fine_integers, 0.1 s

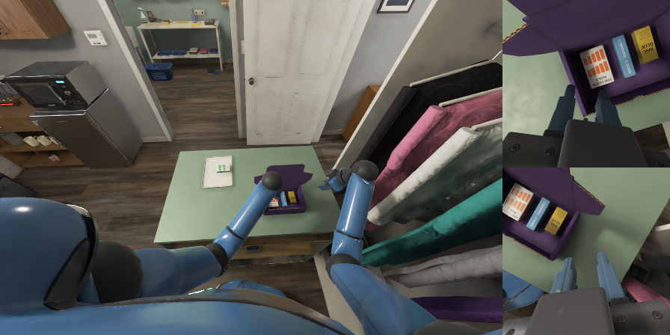R 596 -232 1092, 32 26 -91, 81 -57 13, 30. L 534 11 1033, 34 1 -94, -26 -96 -10, 30. Base. Camera 105 15 1738, 63 13 -77, 20 -98 0
59595,-23224,109189,-26430,-14213,-6389,3020,53429,1105,103268,-30118,4257,-5247,2980,0,0,0

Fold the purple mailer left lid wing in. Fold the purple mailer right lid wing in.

59487,-22170,109185,-24171,-18066,-6530,3020,53158,2685,104783,-28983,8461,-5498,2980,-2,4,1
